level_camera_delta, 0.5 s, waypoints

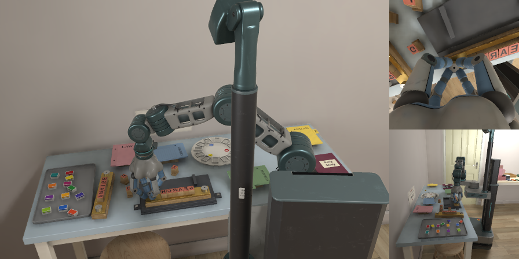R -190 863 1014, 0 100 0, 54 0 -84, 18, tips 0 -18 156, 19 0 156, 0 19 156, -18 0 156. Base. Camera 920, -2 52 86, 100 4 0

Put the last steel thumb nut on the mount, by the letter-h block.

R500503501500500500485t500508496i487498494m501487494r514498493 B500500500
